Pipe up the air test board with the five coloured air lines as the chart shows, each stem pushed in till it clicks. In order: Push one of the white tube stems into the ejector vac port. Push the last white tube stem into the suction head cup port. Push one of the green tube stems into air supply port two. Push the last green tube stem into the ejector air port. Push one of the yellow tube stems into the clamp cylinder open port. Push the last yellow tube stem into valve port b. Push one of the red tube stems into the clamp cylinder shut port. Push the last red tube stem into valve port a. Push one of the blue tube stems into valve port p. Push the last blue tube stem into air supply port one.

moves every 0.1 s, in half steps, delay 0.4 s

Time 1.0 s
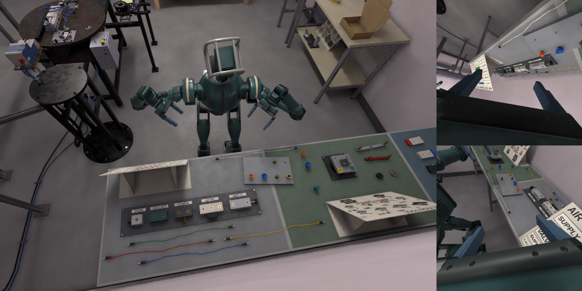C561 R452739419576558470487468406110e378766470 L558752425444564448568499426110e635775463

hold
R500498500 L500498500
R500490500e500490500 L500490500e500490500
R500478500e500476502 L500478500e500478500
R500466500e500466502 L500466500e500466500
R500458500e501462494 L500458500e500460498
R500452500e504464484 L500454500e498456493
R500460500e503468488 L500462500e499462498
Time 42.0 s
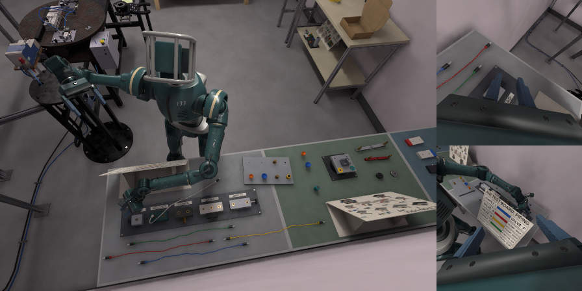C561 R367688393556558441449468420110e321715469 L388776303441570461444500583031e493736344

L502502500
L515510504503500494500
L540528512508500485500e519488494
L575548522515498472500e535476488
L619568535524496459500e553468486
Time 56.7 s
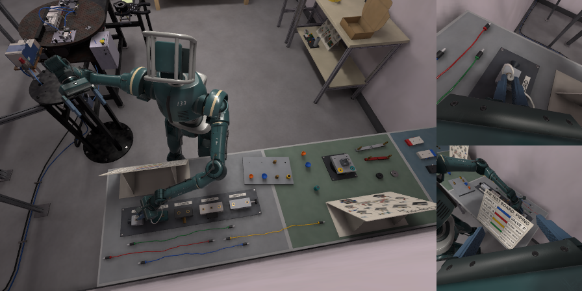C561 R367688393556558441449468420110e321715469 L400795302436571470458500591012e502729342

L500502500
hold
L500502500500498500500
L500500500500484500500
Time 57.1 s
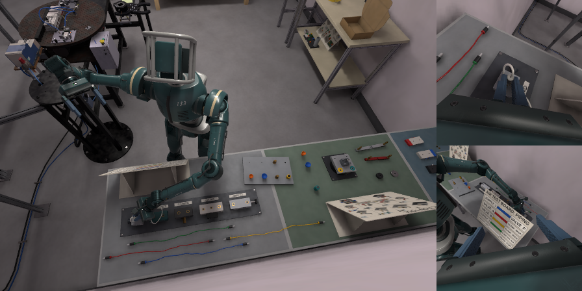C561 R367688393556558441449468420110e321715469 L397794301436571471458500591012e498729342

L500498502500470500500
L498498502500462500500
L498498500500460500500
L500498498500462500500
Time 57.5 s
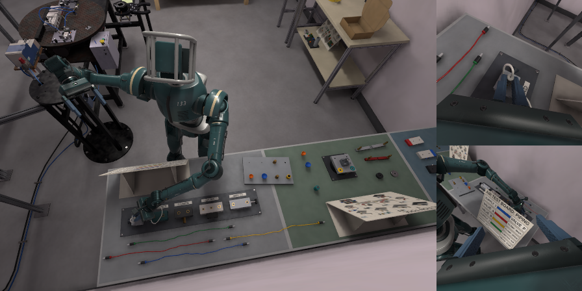C561 R367688392556558441449468420110e321715469 L397795300436571470458500591012e498729342

L502500500500464500500
L500500500500478502500
L500500500
hold
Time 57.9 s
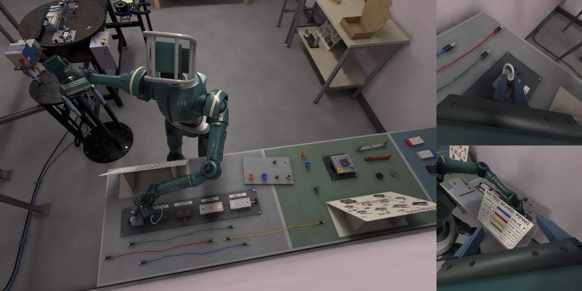C561 R367688393556558441449468420110e321715469 L396794301446571455436500577012e496732343

L500500500500500500500
hold
L498504498
L498508498
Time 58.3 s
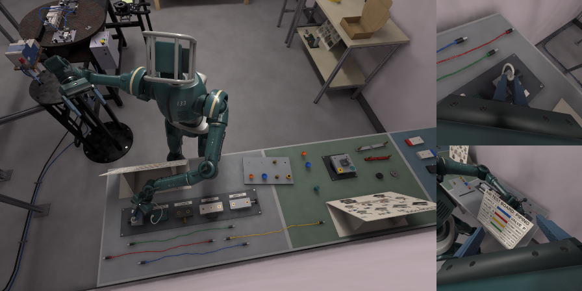C561 R367688392556558441449468420110e321715469 L397794301454571446424500565012e494735344

L500514500
L500516500e494500501
L500510500e496498500
hold
hold
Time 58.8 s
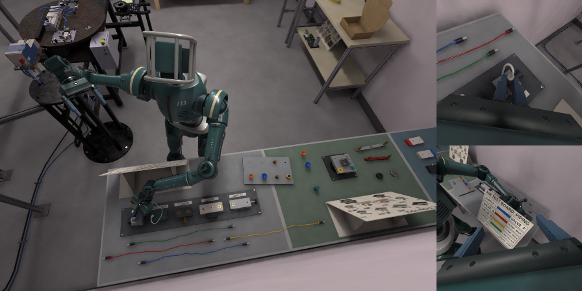C561 R367688392556558441449468420110e321715469 L396795300454571446424500565012e493736344

hold
L502514500
L502524500
L502530502
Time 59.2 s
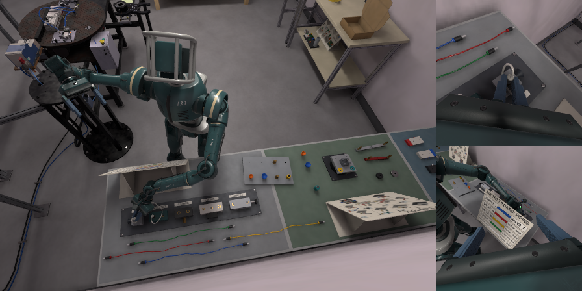C561 R367688393556558441449468420110e321715469 L396796300454570446424500565012e493735344

L504532502
L504534502
L504530504
L507532505
L509534507
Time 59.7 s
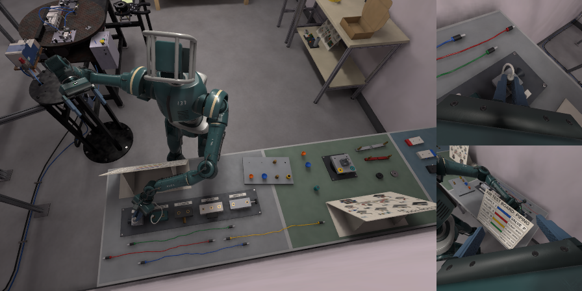C561 R367688393556558441449467420110e321715469 L396798301453569445424500565012e493737345

hold
hold
L507526505
L504516502
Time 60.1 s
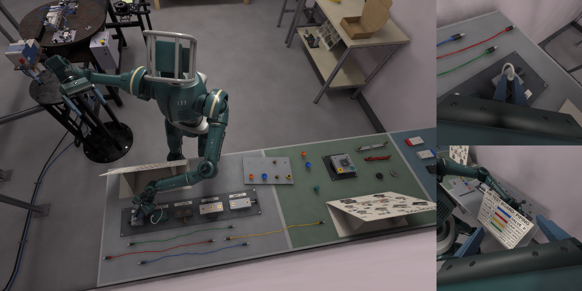C561 R367688393556558441449467420110e321715469 L396799301452568445424500565012e493738345

L502506500
L500498498
hold
hold
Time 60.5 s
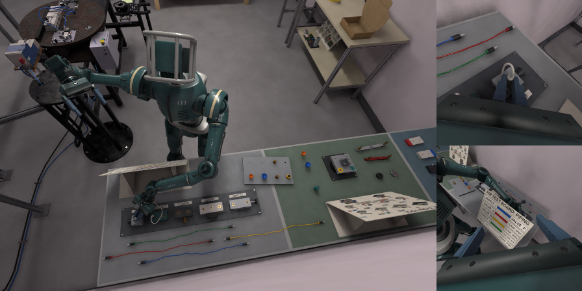C561 R367688393556558441449468420110e321715469 L396799300452568445424500565012e493738345

hold
hold
hold
L500502500500500500515
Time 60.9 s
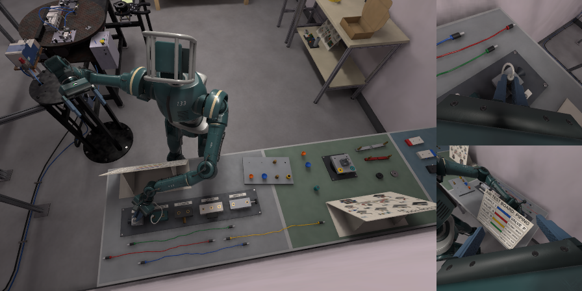C561 R367688392556558441449468420110e321715469 L396799300454571446424500565012e492737345

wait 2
L500502500
L502496502
L509474511
L514446519500500500503e527468485
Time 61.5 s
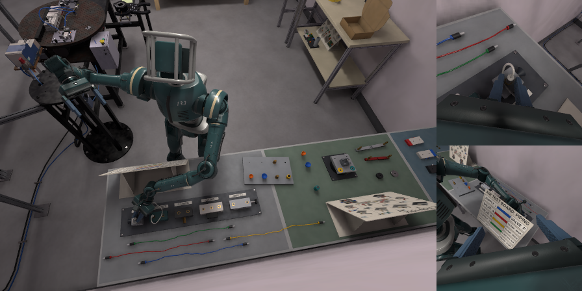C561 R367688392556558441449468420110e321715469 L396799300454571446424500565027e492737345

L509420513e524454483
L505404506e516446484
L500410502e511452489
L498426500e507462493
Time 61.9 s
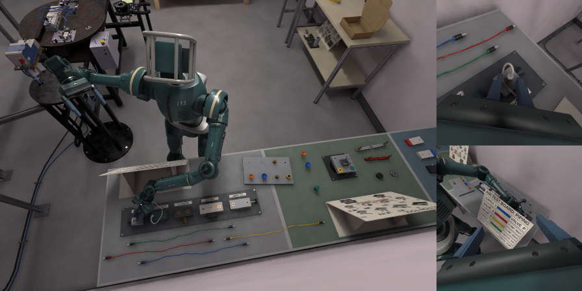C561 R367688392556558441449468420110e321715469 L398795302454571446424500565029e494736344

L498460500e498478496
hold
L500500500
hold
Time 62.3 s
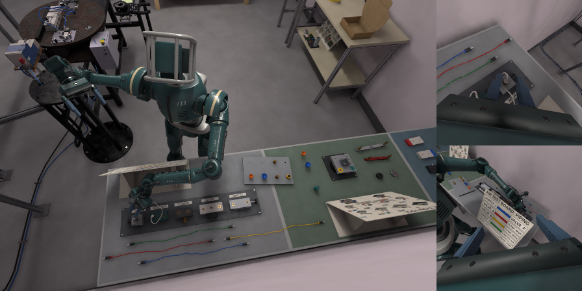C561 R367688392556558441449468420110e321715469 L399775303454571446424500565030e498724341

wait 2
L534508496505504489503
L570516494511510475507
L600522493514516466500
L612526494518520462503e556472498
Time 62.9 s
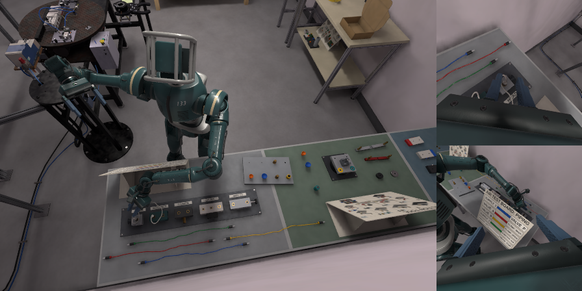C561 R367688392556558441449468420110e321715469 L399773303454571447424500565030e498723341

L606524492518518464500e544474499
L594520494514516466503
L592520494514514466500
L596518493514514466500
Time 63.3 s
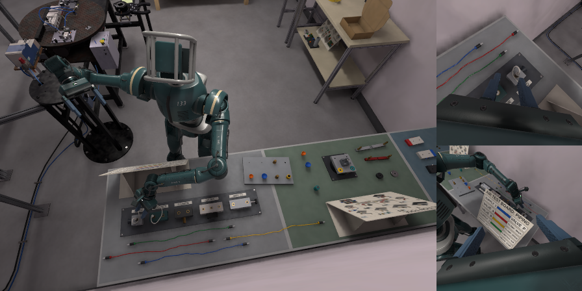C561 R367688392556558441449468420110e321715469 L412776302462581454430507571037e506720340

L594516494515514468500
L590516494515514470505e523488504
L592518494515516468500e521488504
L594518494514516466503e514492502
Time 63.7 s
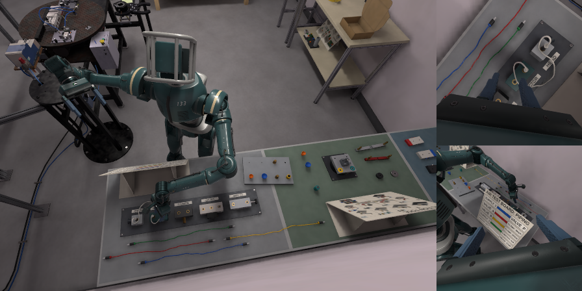C561 R367688392556558441449468420110e321715469 L434781300481593468442515580043e515716341

L594516494514514466500
L594514492515514468500
L590514494513514468500
L594516494513514468503
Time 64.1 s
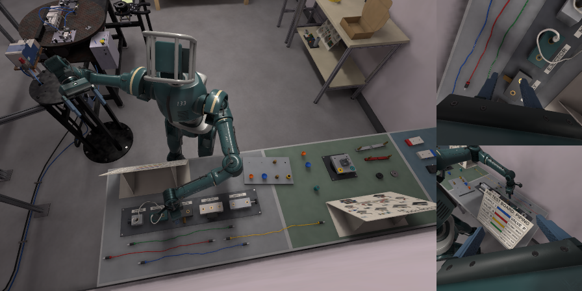C561 R367688393556558441449468420110e321715469 L456785299503598481458519589051e522714342

L594514492515514468500
L594512492514514466500e504496502
L592512492513516468500e504496500
L594510492515516468500e504500502
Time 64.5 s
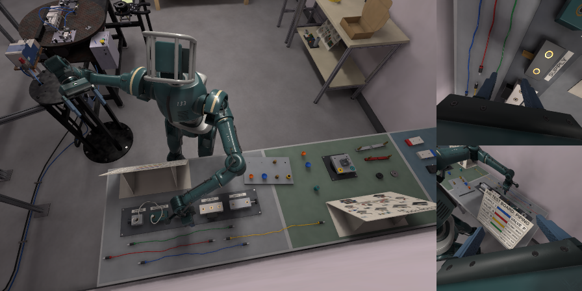C561 R367688392556558441449468420110e321715469 L477788297525596489473518595054e525714342

L606512490516516464500
L613514487516518460500
L602514491514516464500
L580508491511512473500
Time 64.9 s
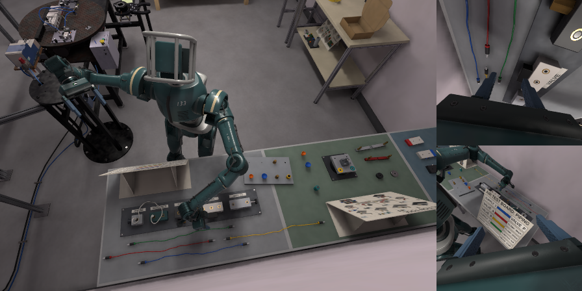C561 R367688392556558441449468420110e321715469 L495790295543590494486513598054e526713343

L544504495506508483500
L514500498
hold
L498500500500500500500
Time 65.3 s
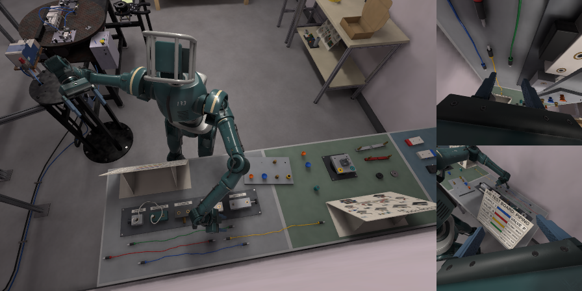C561 R367688392556558441449468420110e321715469 L517793293565576497500503600054e527716343

L500504500500500500471
L500520500
L500538498500502500500
L500546498500504500500
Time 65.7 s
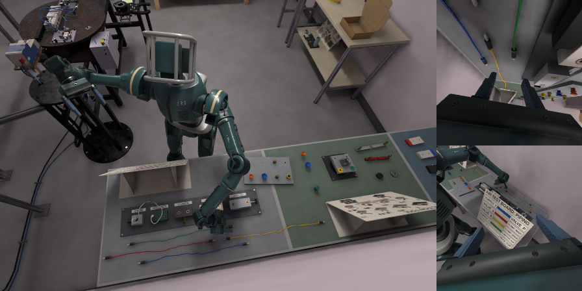C561 R367688393556558441449468420110e321715469 L523793292571571497504500600054e527717343

L500546498500504500500e484522498
L500544498e480518498
L498538498e482518500
L500532500e488520501
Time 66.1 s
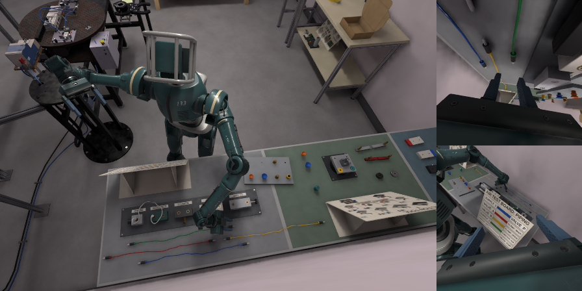C561 R367688392556558441449468420110e321715469 L523799292571571496505500600026e525721343

L500524500
L500512500
hold
hold
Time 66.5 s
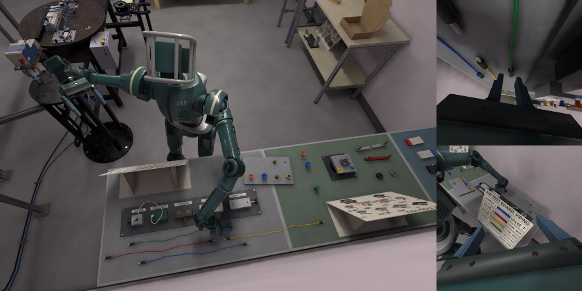C561 R367688392556558441449468420110e321715469 L523808292571571496506500600025e521725343

L500506500
L500510500
hold
hold
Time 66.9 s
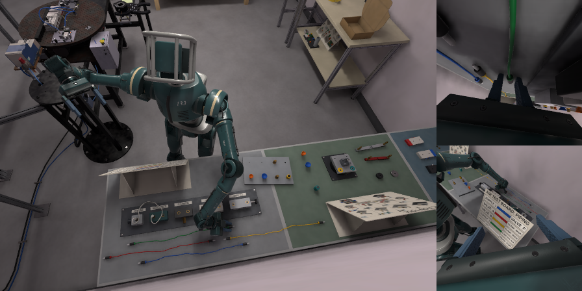C561 R367688393556558441449468420110e321715469 L523810292571570496506500600025e521727343

L500510500500502502500
hold
hold
L500508500500500502475
L500506500
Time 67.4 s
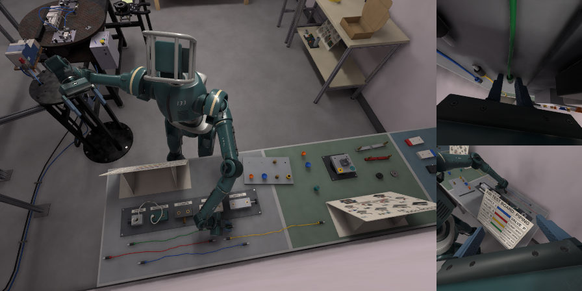C561 R367688393556558441449468420110e321715469 L523810292571570496506500600025e521727343

hold
hold
hold
hold
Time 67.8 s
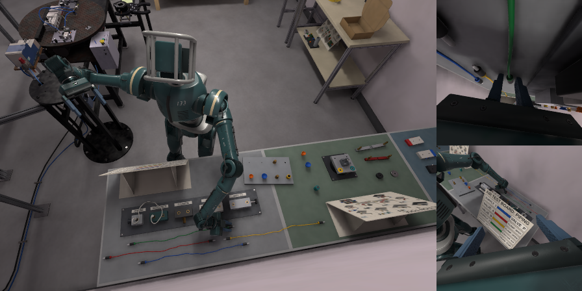C561 R367688393556558441449468420110e321715469 L523810292571570496507499600016e521727343

hold
L500480498
L500452498
L502420500
L496410502498498502500
L477420507494494515500
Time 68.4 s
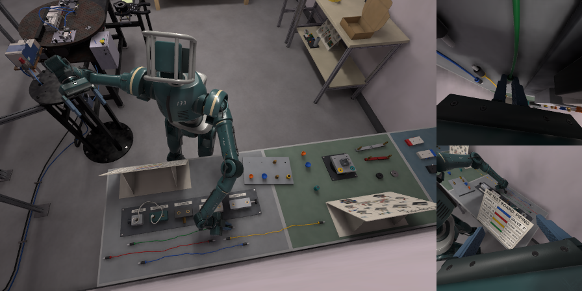C561 R367688393556558441449468420110e321715469 L523810292571571496507499600012e522726343

L455446513491488527500e531458507
L441472515488484536500
L431486516486482540500
L435494515486482538500
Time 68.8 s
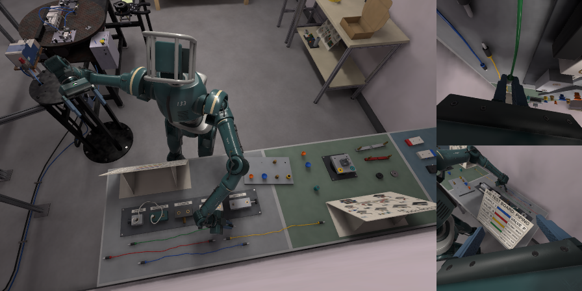C561 R367688393556558441449468420110e321715469 L522795292570571495507501600012e528718343

L435494513486482538500
L433492515486482540500
L427492516485482544500
L429492514485484542500e528498515
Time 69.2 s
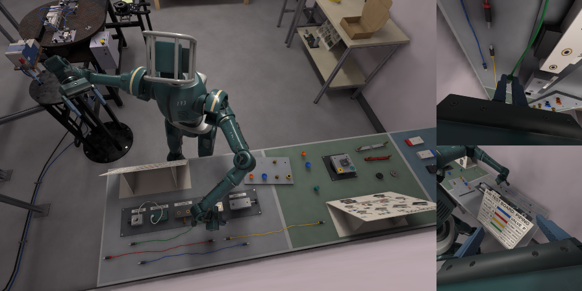C561 R367688393556558441449468420110e321715469 L509787295548587494493511599012e536711346

L435492513486484538500e526500513
L435488513486484538500e524502513
L431488514485482542500e524504513
L431488512485482542500
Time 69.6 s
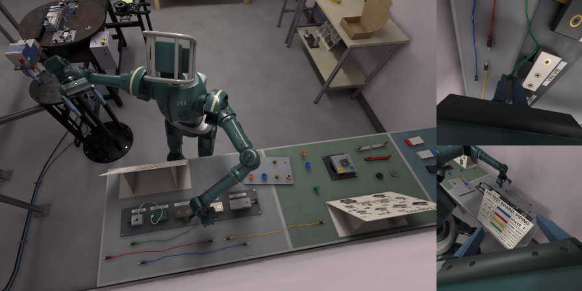C561 R367688392556558441449468420110e321715469 L496786298525596489477517596012e540711348

L431486514485482542500
L435486513486484540500
L437486511486484538500
L435486511484484540500
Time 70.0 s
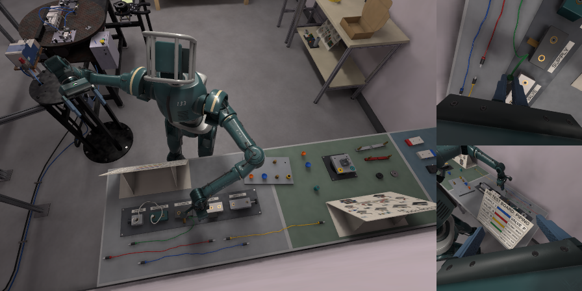C561 R367688392556558441449468420110e321715469 L481784301498598480460518590012e545712351

L431484512483482542500
L437488511484484540500
L443498512486486536500
L461524508491490525500
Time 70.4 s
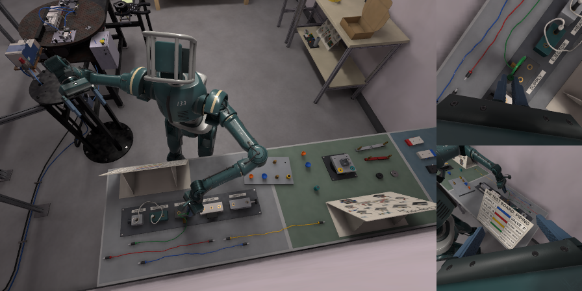C561 R367688392556558441449468420110e321715469 L465780305470589466442512581012e549715354

L478544504496494515500
L492534501
hold
hold
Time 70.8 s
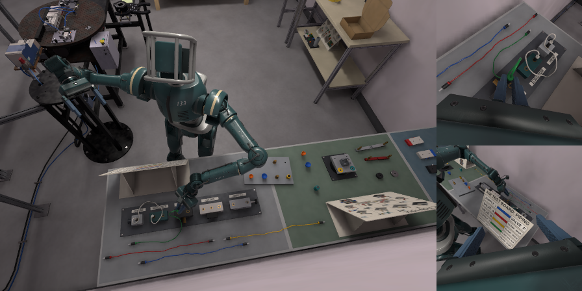C561 R367688393556558441449468420110e321715469 L453778307453575453432503573012e549720354

hold
L507520505e502502502
L511536509e505510506
L511540507e503516506
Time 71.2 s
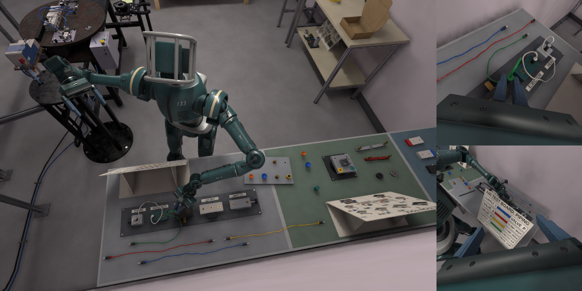C561 R367688392556558441449468420110e321715469 L450784308450571451430500571012e548725354

L506532503e498514502
L502518502
hold
hold
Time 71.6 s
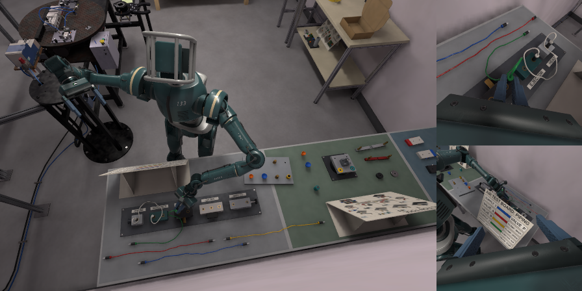C561 R367688392556558441449468420110e321715469 L451789309450571451430500571012e549727355

L500500500
hold
hold
L498504500
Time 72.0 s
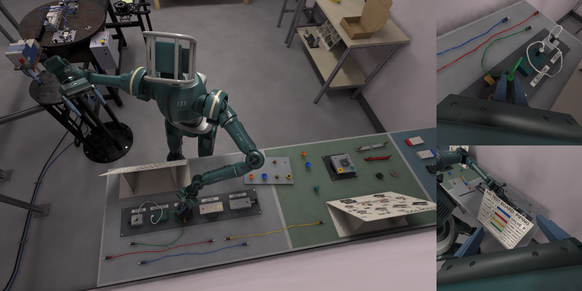C561 R367688392556558441449468420110e321715469 L452793309450571451430500571012e548728355

L498514502
L500518502
L502518502
L500512500
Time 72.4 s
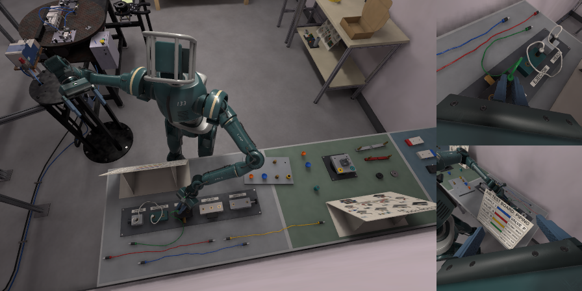C561 R367688392556558441449468420110e321715469 L452793309450571451430500571012e548728355

L502508500
hold
hold
L502514500
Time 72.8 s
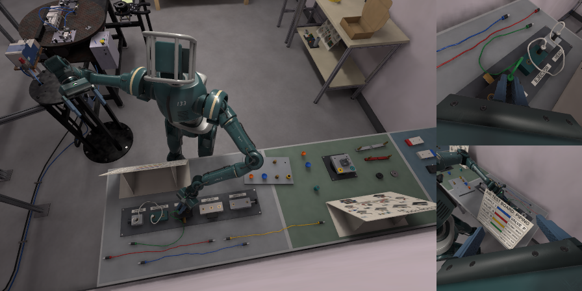C561 R367688392556558441449468420110e321715469 L452795309449571451430500571012e548730355

L502524502
L504530502
L504532502
L506534503
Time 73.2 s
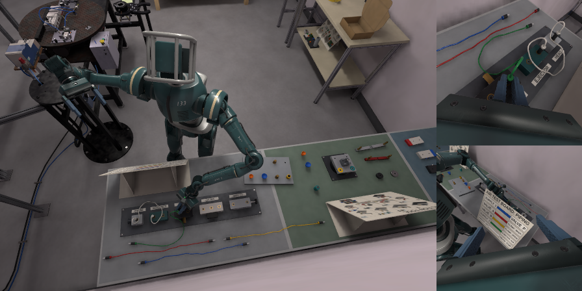C561 R367688393556558441449468420110e321715469 L452796309449570450430500571012e548730355

L506530503
L509532505
L509534507
hold
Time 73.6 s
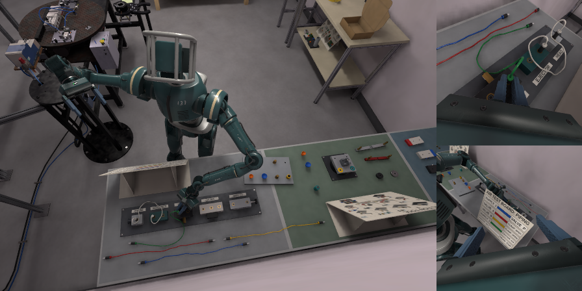C561 R367688393556558441449468420110e321715469 L452798310448569450430500572012e548732356

hold
L507526505
L504516504
L502506502
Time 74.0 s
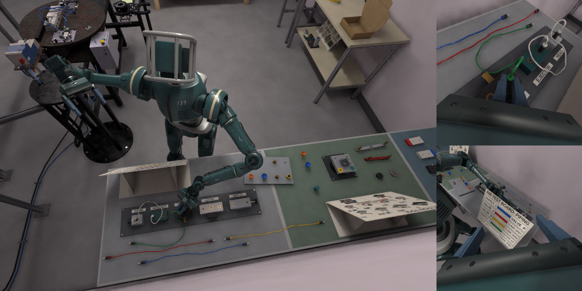C561 R367688393556558441449467420110e321715469 L452798310447568449430500572012e548733356

L500498500
hold
hold
hold
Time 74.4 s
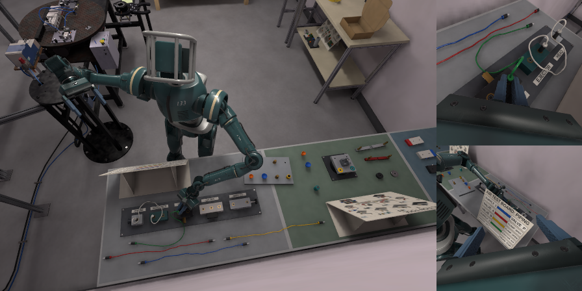C561 R367688393556558441449468420110e321715469 L452798309448569449430500572012e548733356

L502502500500500500515
hold
hold
hold
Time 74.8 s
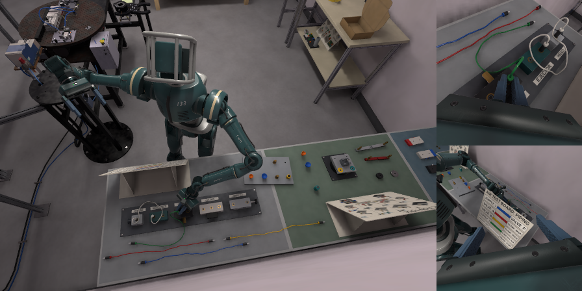C561 R367688392556558441449468420110e321715469 L452798309449571451430500571012e547732355

L502496502
L514478515
L527456529
L529436529e540458520
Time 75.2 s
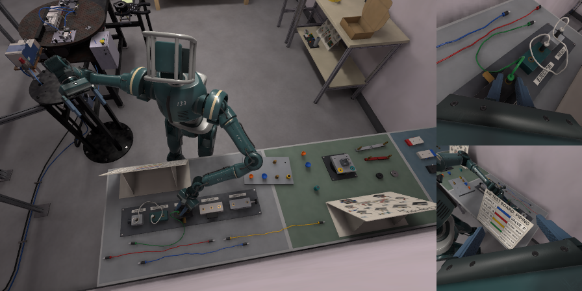C561 R367688392556558441449468420110e321715469 L452799309449571451430500571027e548732355

L523422524500500500504
L511422513
L502432504
L498458500
